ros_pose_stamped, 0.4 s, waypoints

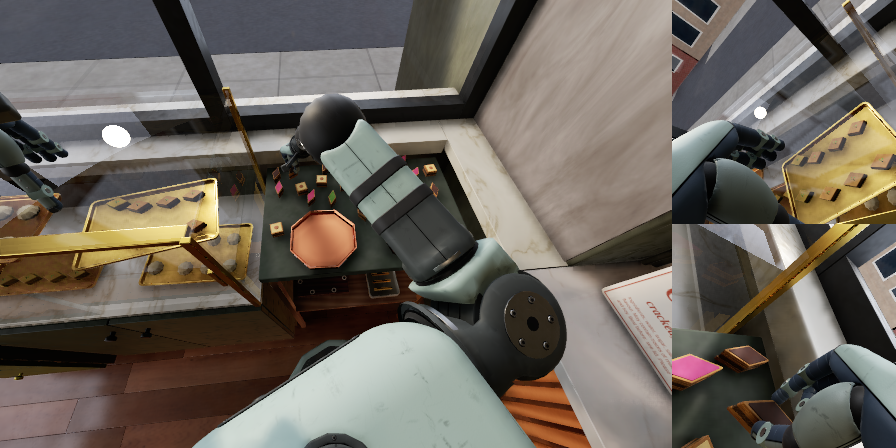R 672 -194 50, 2 -1 -100, 98 20 1, 10, tips 13 23 104, 13 55 105, 5 37 59, -9 34 52. L 471 167 393, 0 0 -100, -100 0 0, 81, tips 13 10 103, 18 -89 104, 3 -89 105, -11 -90 102. Base. Head -30 58. Camera 115 -34 617, 46 -26 -85, -50 -87 0
right_pose: {position: {x: 0.6720, y: -0.1938, z: 0.0498}, orientation: {x: 0.631, y: 0.776, z: 0.002, w: 0.009}}
right_gripper: {position: 0.0103}
right_thumb: {thumb_x: 0.0130, thumb_y: 0.0230, thumb_z: 0.1042}
right_index: {index_x: 0.0126, index_y: 0.0551, index_z: 0.1053}
right_middle: {middle_x: 0.0053, middle_y: 0.0368, middle_z: 0.0588}
right_ring: {ring_x: -0.0086, ring_y: 0.0340, ring_z: 0.0523}
left_pose: {position: {x: 0.4709, y: 0.1672, z: 0.3926}, orientation: {x: 0.707, y: -0.707, z: -0.001, w: 0.001}}
left_gripper: {position: 0.0806}
left_thumb: {thumb_x: 0.0126, thumb_y: 0.0103, thumb_z: 0.1033}
left_index: {index_x: 0.0178, index_y: -0.0890, index_z: 0.1043}
left_middle: {middle_x: 0.0033, middle_y: -0.0895, middle_z: 0.1053}
left_ring: {ring_x: -0.0106, ring_y: -0.0901, ring_z: 0.1021}
base: {forward: 0.0000, left: 0.0000, turn_left: 0.000}
head: {pan: -0.522, tilt: 1.014}

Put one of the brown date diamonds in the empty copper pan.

right_pose: {position: {x: 0.6239, y: -0.1790, z: 0.0643}, orientation: {x: 0.510, y: 0.860, z: 0.002, w: 0.009}}
right_gripper: {position: 0.0000}
right_thumb: {thumb_x: 0.0130, thumb_y: 0.0273, thumb_z: 0.1034}
right_index: {index_x: 0.0130, index_y: 0.0509, index_z: 0.1044}
right_middle: {middle_x: 0.0053, middle_y: 0.0367, middle_z: 0.0582}
right_ring: {ring_x: -0.0086, ring_y: 0.0350, ring_z: 0.0509}
left_pose: {position: {x: 0.4710, y: 0.1669, z: 0.3926}, orientation: {x: 0.707, y: -0.707, z: -0.001, w: 0.000}}
base: {forward: 0.0001, left: 0.0001, turn_left: 0.000}
